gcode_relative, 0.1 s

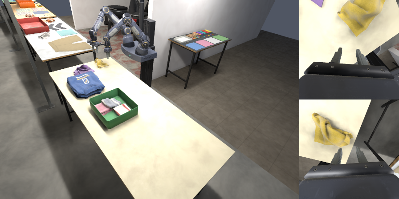R 508 -215 141, 0 0 -100, 41 -91 0, 44. L 448 6 145, 0 0 -100, -73 -68 0, 44. Base. Camera 1264 1683 1045, -52 -56 -64, -77 63 8

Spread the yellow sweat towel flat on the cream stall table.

T1 G91 G1 X0.6 Y0.6 Z-2.6 A0.0 B-0.2 C1.7 S44.3
T2 G91 G1 X0.0 Y-0.2 Z-1.7 A0.0 B0.0 C-3.7 S44.5
